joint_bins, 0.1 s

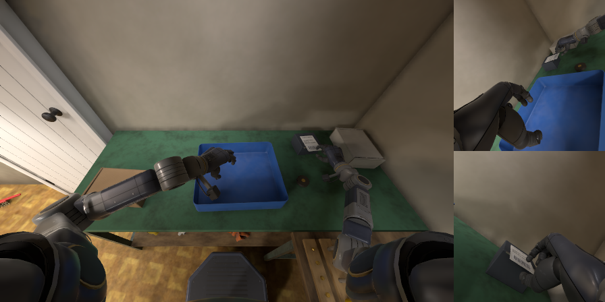R joints 59 33 -31 46 112 -42 -103, 616 -479 90, 71 7 -70, 69 7 72, 12, tips 15 28 125, 15 65 125, 6 44 74, -10 40 66, -21 39 60. L joints 49 55 -93 124 29 -59 35, 421 6 227, 23 -21 -95, -71 63 -31, 57, tips 14 -11 124, 24 -83 125, 6 -83 125, -10 -40 66, -22 -39 59. Torso joints 645. Base. Head 0 50. Camera 110 -1 702, 64 0 -77, 0 -100 0

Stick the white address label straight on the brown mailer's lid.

122 132 131 120 134 129 122 30 128 128 128 128 128 128 128 128 128 128 128 128 128 128 128 128 128 128 128 128 128 128 150 128 128 128 128 128 128 128 128 128 128 128 128 128 128 128 128 128 128 128 128 128
